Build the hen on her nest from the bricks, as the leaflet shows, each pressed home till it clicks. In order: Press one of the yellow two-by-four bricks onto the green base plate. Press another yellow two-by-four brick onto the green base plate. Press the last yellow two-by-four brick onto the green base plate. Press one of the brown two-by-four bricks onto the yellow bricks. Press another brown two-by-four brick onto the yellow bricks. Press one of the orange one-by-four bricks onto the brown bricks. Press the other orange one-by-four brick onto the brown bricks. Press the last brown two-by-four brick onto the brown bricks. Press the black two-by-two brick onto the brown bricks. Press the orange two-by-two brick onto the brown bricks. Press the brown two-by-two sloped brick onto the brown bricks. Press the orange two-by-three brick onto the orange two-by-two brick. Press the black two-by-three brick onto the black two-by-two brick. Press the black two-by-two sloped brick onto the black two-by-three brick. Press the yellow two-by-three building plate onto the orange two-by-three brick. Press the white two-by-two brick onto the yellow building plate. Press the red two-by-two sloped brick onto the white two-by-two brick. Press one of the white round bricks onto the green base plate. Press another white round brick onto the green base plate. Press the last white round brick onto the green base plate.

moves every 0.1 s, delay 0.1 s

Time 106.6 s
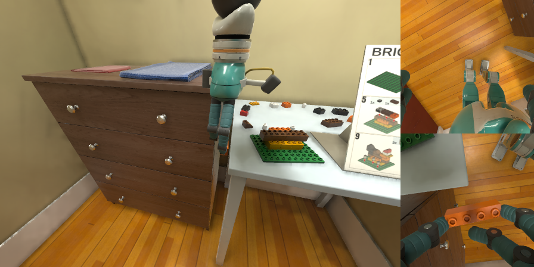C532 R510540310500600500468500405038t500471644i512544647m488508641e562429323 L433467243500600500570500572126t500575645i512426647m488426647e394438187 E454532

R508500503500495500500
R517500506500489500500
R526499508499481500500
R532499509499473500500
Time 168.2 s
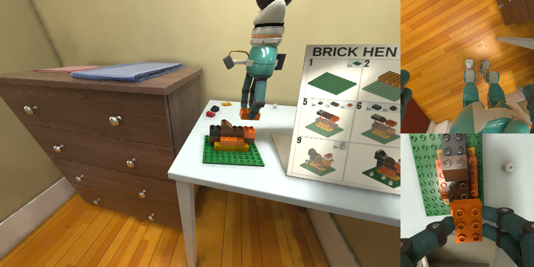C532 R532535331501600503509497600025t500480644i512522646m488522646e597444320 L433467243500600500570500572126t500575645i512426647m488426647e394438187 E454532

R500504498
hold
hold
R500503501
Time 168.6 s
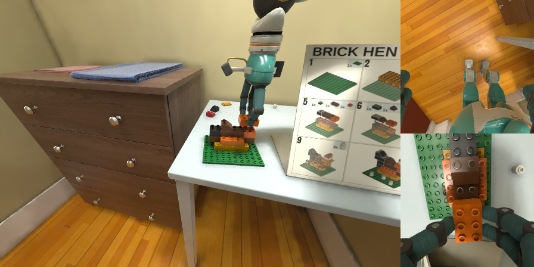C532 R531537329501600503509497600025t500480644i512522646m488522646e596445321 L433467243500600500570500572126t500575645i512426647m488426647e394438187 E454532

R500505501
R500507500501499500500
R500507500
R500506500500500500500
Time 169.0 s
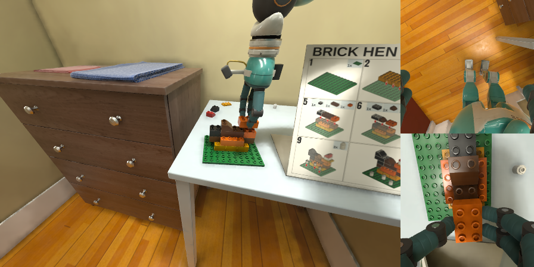C532 R531539329501600503508497600025t500480644i512522646m488522646e596445321 L433467243500600500570500572126t500575645i512426647m488426647e394438187 E454532

R500505500
R500503500
hold
hold
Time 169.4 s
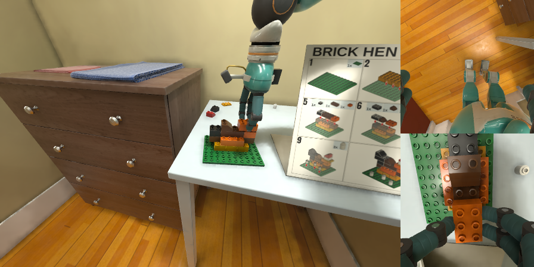C532 R531541329501600503508497600025t500480644i512522646m488522646e595446322 L433467243500600500570500572126t500575645i512426647m488426647e394438187 E454532

R500505499
R500510499
R501512498
R501513498t500528487i500475490m500475490
R501513498t500528486i500476491m500476491
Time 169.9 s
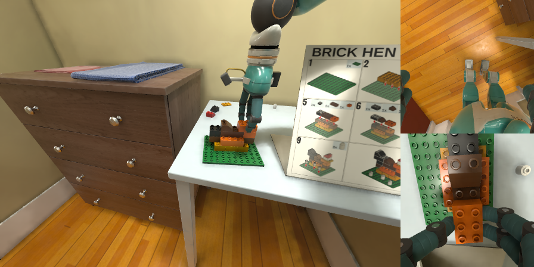C532 R531543330500600504508496600025t500480644i512522646m488522646e594446323 L433467243500600500570500572126t500575645i512426647m488426647e394438187 E454532

R501514498499500500500
hold
hold
hold
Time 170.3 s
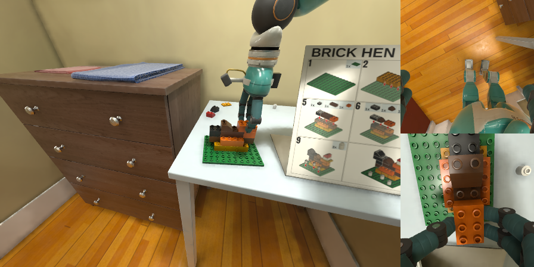C532 R531543329500600505508495600025t500481643i512523645m488523645e594447323 L433467243500600500570500572126t500575645i512426647m488426647e393439187 E454532

R501505500
R500498501t500521491i500481494m500481494
R500498501t500507498i500493499m500493499
R500498500t500500499i500501500m500501500
Rt500499499i500502500m500502500
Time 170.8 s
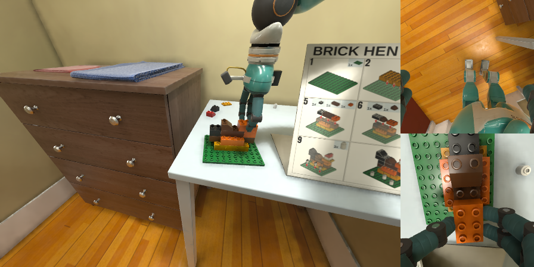C532 R531542329500600503508497600026t500480644i512523646m488523646e595446322 L433467243500600500570500572126t500575645i512426647m488426647e393438187 E454532

Rt500498499i500503499m500503499
Ri500502500m500502500
hold
hold
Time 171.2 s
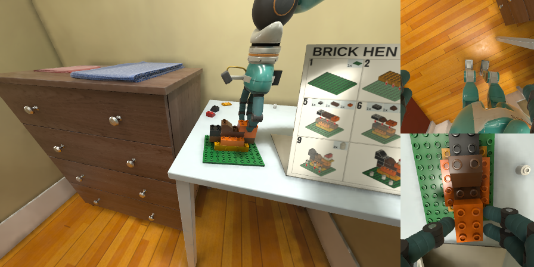C532 R531542329500600503508497600033t500477643i512527646m488527646e595446322 L433467243500600500570500572126t500575645i512426647m488426647e394438187 E454532

Rt500498501
Rt500496501i500501500m500501500
R500501499t500495502
hold
R500501500t500497501m500501501
Ri500501501
hold
R500495500
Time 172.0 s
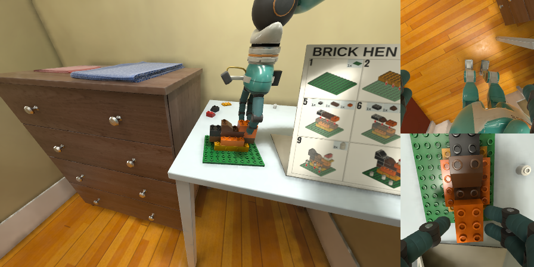C532 R531542329500600503508497600040t500471645i512528646m488528647e595446322 L433467243500600500570500572126t500575645i512426647m488426647e394438187 E454532

R501484501
R504476507500504500500
R508474518500512500500
R514481529500520500500t500499501i500501500m500501500
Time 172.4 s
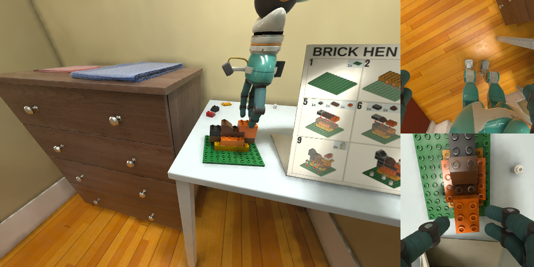C532 R532536330500600503510497599040t500471645i512528647m488528647e597444320 L433467243500600500570500572126t500575645i512426647m488426647e394438187 E454532

R518494538500527500500t500499501
R521504541500531499500t500499500
R521508541500534499500
R522509538500535500500
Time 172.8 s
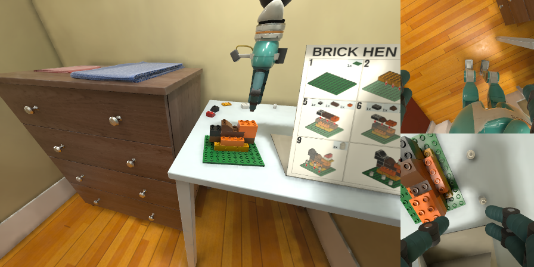C532 R540532347502600502551497586042t500470646i512529647m488529647e600443317 L433467243500600500570500572126t500575645i512426647m488426647e393438187 E454532

R524508534500536500500
R527507531500537500500
R529507527501537500500
R532506523501538500500
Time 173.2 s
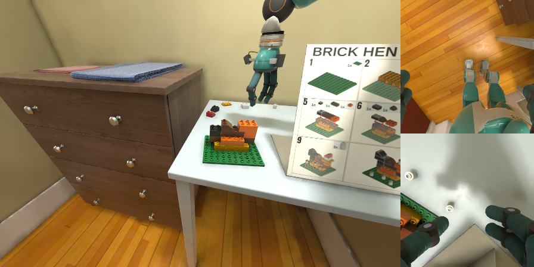C532 R549535360502600500585498553042t500470646i512529647m488529647e599444318 L433467243500600500570500572126t500575645i512426647m488426647e394438187 E454532

R534505519501538500500
R536504516500538500500
R537504514500539500500
R536504513501539500500
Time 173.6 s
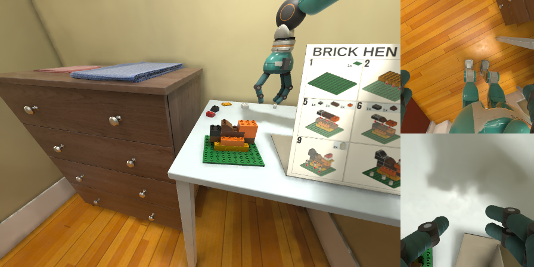C532 R564537369502600499600498498042t500470646i512529647m488529647e601443317 L433467243500600500570500572126t500575645i512426647m488426647e394438187 E454532

R536504513501538500500
R537503513500538500500
R537504513500538500500
R538504514501538500500
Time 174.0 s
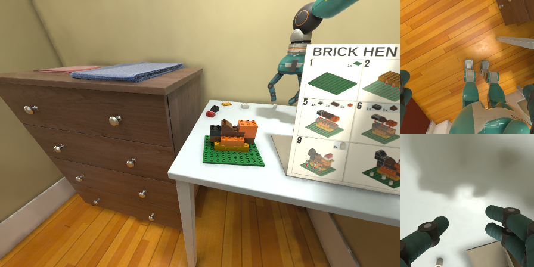C532 R579539375501600499583499444042t500470646i512529647m488529647e602443315 L433467243500600500570500572126t500575645i512426647m488426647e394438187 E454532

R538504514501537499500
R539504514500536499500
R540505514500536500500
R541505515501534500500e491511510
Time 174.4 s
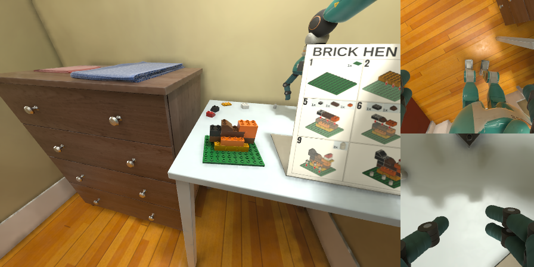C532 R596540381500600499540499408042t500470646i512529647m488529647e601445317 L433467243500600500570500572126t500575645i512426647m488426647e394438187 E454532

R543505516501533499500
R544506518501532499500
R543511515500527499500
R531516510500518499500
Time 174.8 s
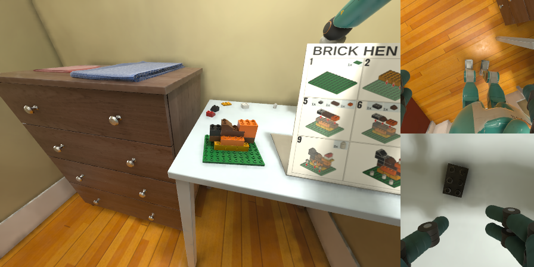C532 R616543388499600499487499401042t500470646i512529647m488529647e594457325 L433466243500600500570500572126t500575645i512426647m488426647e393438187 E454532

R517517506501509500500
R507513503501504500500
hold
R500501501
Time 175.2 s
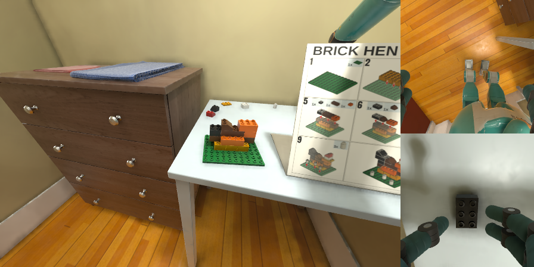C532 R622549390499600499474499403042t500470646i512529647m488529647e592467327 L433466243500600500570500572126t500575645i512426647m488426647e393438187 E454532

hold
hold
R502508499500504500500
R504515498500507500500
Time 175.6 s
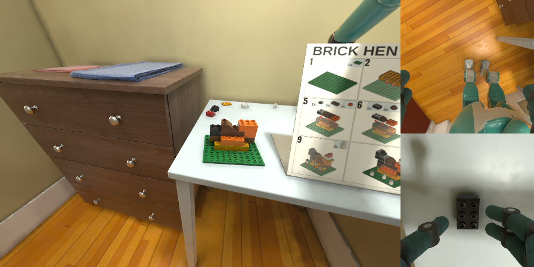C532 R623549391500600500473500404042t500470646i512529647m488529647e592467327 L433466243500600500570500572126t500575645i512426647m488426647e393438187 E454532

R503518498500505500500
R502515499
R500509500
hold
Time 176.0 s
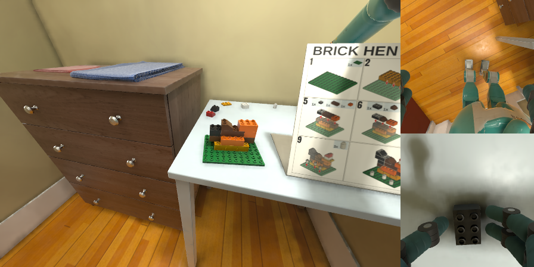C532 R624556390500600500468500405042t500470646i512529647m488529647e592474327 L433466243500600500570500572126t500575645i512426647m488426647e393438187 E454532

hold
Rt500504500i500495500m500495500
Rt500512500i500488500m500488500
Rt500507500i500495500m500495500
Rt500509498i500493498m500493498
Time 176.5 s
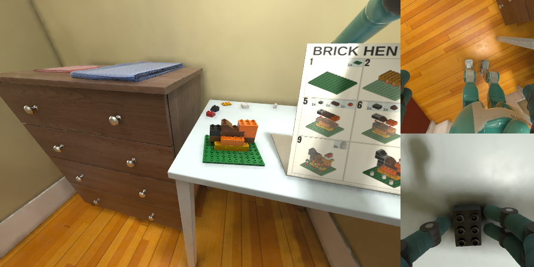C532 R624556390500600500468500405034t500474646i512525647m488525647e591475327 L433466243500600500570500572126t500575645i512426647m488426647e393438187 E454532

Rt500518492i500485494m500485494
Rt500528486i500477490m500477490
Rt500529485i500476490m500476490
Rt500529486i500476491m500476491
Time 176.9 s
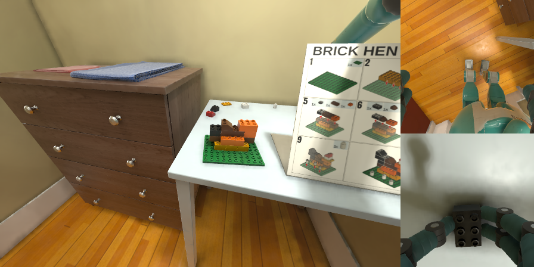C532 R624556390500600500468500405026t500479645i512521646m488521646e591475327 L433466243500600500570500572126t500575645i512426647m488426647e393438187 E454532

hold
hold
R500488500
R499474500
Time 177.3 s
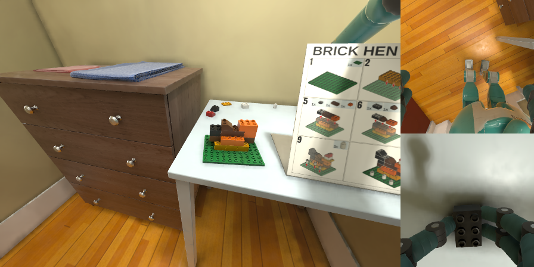C532 R624556390500600500468500405025t500479644i512521646m488521646e591475327 L433466243500600500570500572126t500575645i512426647m488426647e393438187 E454532

R493459498
R484453495500499500500
R469461489500498500500
R456476485500497500500
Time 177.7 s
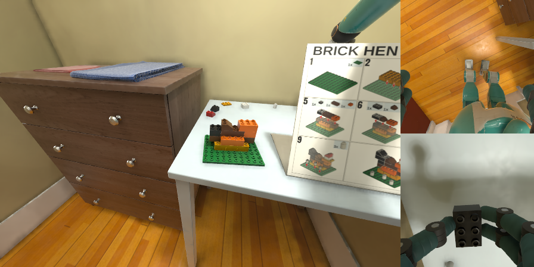C532 R621541389500600500468500405025t500479644i512521646m488521646e595456324 L433466243500600500570500572126t500575645i512426647m488426647e393438187 E454532

R446487482499496500500
R440493480499496500500
R437496478499496500500
R437497478500496500500 L500500500
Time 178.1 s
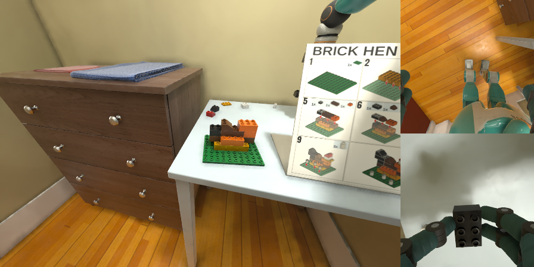C532 R595534380500600500473500404025t500479644i512521646m488521646e604443314 L433467243500600500570500572126t500575645i512426647m488426647e393438187 E454532

R438498478499496500500
R438498478499496501500
R438497477499496501500
R438497477499496500500
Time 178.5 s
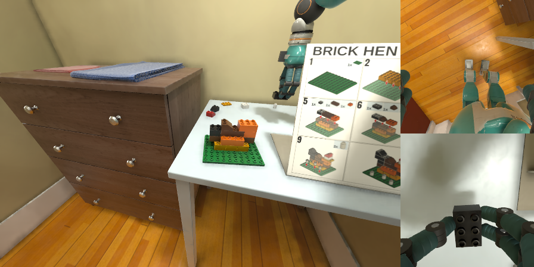C532 R572533372500600500479500402025t500479644i512521646m488521646e604442314 L433467243500600500570500572126t500575645i512426647m488426647e393438187 E454532

R439497474499496500500
R441497470499496501500
R445496466499496501500
R447495462500496501500
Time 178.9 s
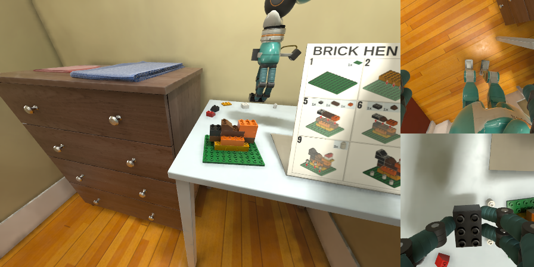C532 R546531360500600499485499401025t500479644i512521646m488521646e599443318 L433467243500600500570500572126t500575645i512426647m488426647e393438187 E454532

R448495459500497500500
R449495459499497500500e474504517
R451498461499497500500e469503518
R455502464
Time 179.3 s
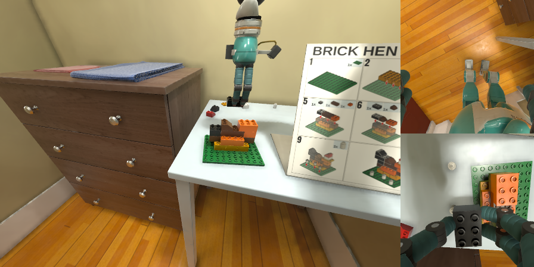C532 R523529343500600499490499400025t500479644i512521646m488521646e590445325 L433467243500600500570500572126t500575645i512426647m488426647e393438187 E454532

R469510473499499500500
R483514485
R494512495
R498506499
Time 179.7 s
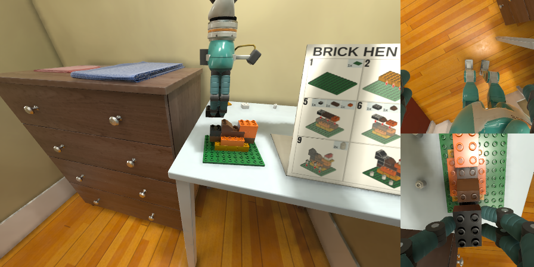C532 R509533332501600498492498400025t500479644i512521646m488521646e579448331 L433467243500600500570500572126t500575645i512426647m488426647e394438187 E454532

hold
hold
R500503500
R500506500500499500500
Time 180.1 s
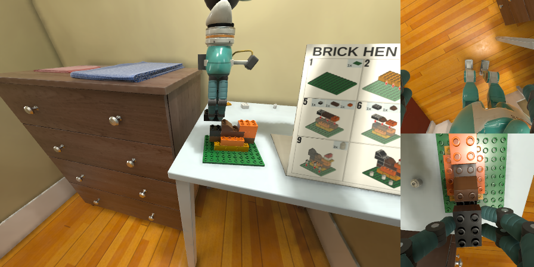C532 R509534331500600498492498400025t500479644i512521646m488521646e578449331 L433467243500600500570500572126t500575645i512426647m488426647e394438187 E454532

R500509500
R500510500
R501510500
R501508500
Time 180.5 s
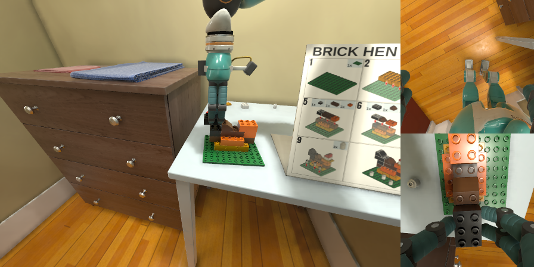C532 R509538331501600498493498400025t500479644i512521646m488521646e577450332 L433467243500600500570500572126t500575645i512426647m488426647e393438187 E454532

R501507501
R501506501
hold
hold
